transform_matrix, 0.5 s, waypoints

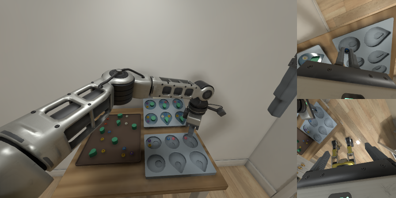R 344 -138 333, 0 0 -100, 0 -100 0, 110. L 531 30 54, 0 0 -100, -100 5 0, 14. Base. Camera 122 40 432, 78 39 -49, 44 -90 0
right matrix: 1.000 0.000 0.001 0.344 0.000 -1.000 0.000 -0.138 0.001 0.000 -1.000 0.333; gripper: 0.110
left matrix: -0.055 -0.998 -0.002 0.531 -0.998 0.055 0.003 0.030 -0.003 0.002 -1.000 0.054; gripper: 0.014
base: 0.000 0.000 0.000

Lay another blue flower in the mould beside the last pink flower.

right matrix: 1.000 0.000 0.001 0.344 0.000 -1.000 0.001 -0.138 0.001 -0.001 -1.000 0.333
left matrix: -0.059 -0.998 0.005 0.536 -0.998 0.059 -0.001 0.026 0.000 -0.006 -1.000 0.046; gripper: 0.013
